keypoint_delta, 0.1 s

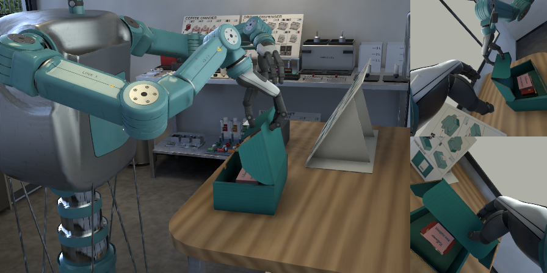R 124 334 1114, -7 100 1, 99 7 -14, 32, tips 16 24 124, 21 72 126, 4 72 125. L 178 281 1330, 8 91 -41, -18 42 89, 73, tips 15 -3 125, 21 -91 125, 4 -91 125. Base. Camera 539, -1 31 95, 100 5 0

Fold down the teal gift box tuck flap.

R503495499487498502505502500t499495500i500502499m500502500 L502499476t500500500i500500500m500500500 B500500500
